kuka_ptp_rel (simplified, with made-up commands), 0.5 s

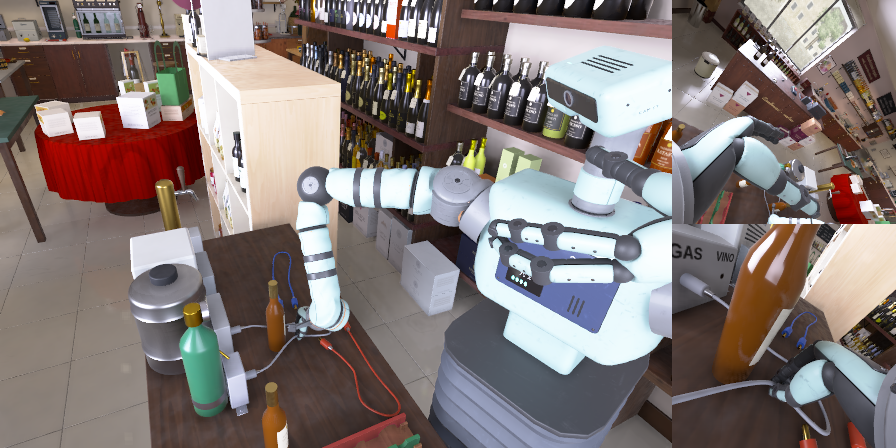R joints 67 72 -123 112 -158 90 -11, 280 -471 20, 19 -15 -97, -41 -91 6, 0, tips 14 32 104, 18 42 105, 3 41 104. L joints 89 71 -34 98 138 -66 122, 427 93 698, -17 -99 -4, -90 14 42, 81, tips 13 10 103, 18 -89 104, 3 -89 105. Torso joints 371. Base. Camera 713 198 822, -55 -67 -50, -78 63 2

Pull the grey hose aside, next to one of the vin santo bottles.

R: PTP_REL {A1 1.16, A2 1.05, A3 -0.38, A4 1.79, A5 -0.22, A6 0.99, A7 -0.34}
R: GRIP(25.3)
R: SET_thumb({thumb_x -1.2, thumb_y -24.6, thumb_z 4.3})
R: SET_index({index_x 1.1, index_y 27.2, index_z 4.1})
R: SET_middle({middle_x -0.3, middle_y 17.9, middle_z 1.6})
